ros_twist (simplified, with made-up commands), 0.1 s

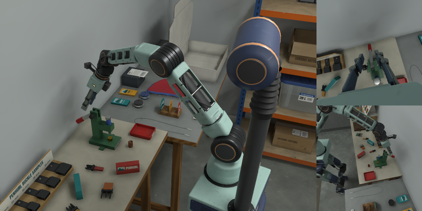R 715 -66 211, 45 9 -89, 17 -99 -1, 42. Base. Camera -209 946 1121, 40 -72 -57, -87 -49 1

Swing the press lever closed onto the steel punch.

twist: {linear: {x: 0.111, y: 0.018, z: -0.176}, angular: {x: -0.08, y: 0.44, z: 0.01}}
gripper: {position: 0.042}
cmd_vel: {linear: {x: 0.000, y: 0.000}, angular: {z: 0.00}}
